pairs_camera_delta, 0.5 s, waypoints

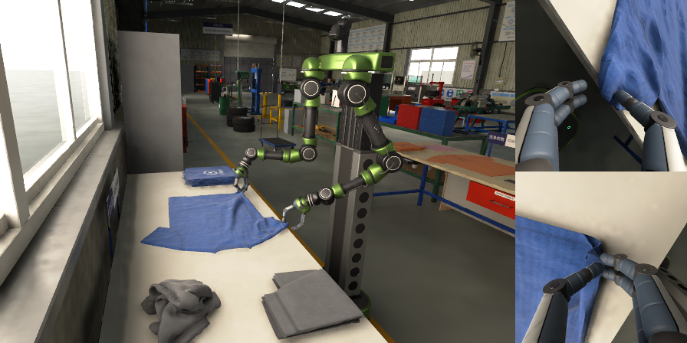R -100 116 2113, -3 96 28, 80 -15 59, 0, tips 0 -5 141, 12 7 144, -12 7 144. L 158 264 1726, -57 82 7, -79 -57 23, 40, tips 0 29 145, 12 -28 146, -12 -28 146. Base. Camera 746, 3 -96 -28

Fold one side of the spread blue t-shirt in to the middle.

R: position x=+1 y=+0 z=+0 thumb thumb_x=+0 thumb_y=+19 thumb_z=-11 index index_x=+0 index_y=-18 index_z=-9 middle middle_x=+0 middle_y=-18 middle_z=-9 | L: position x=-8 y=-5 z=+3 grip=-14 thumb thumb_x=+0 thumb_y=-8 thumb_z=+1 index index_x=+0 index_y=+8 index_z=+1 middle middle_x=+0 middle_y=+8 middle_z=+1 | base forward=+0 left=+1 turn_left=+0.0
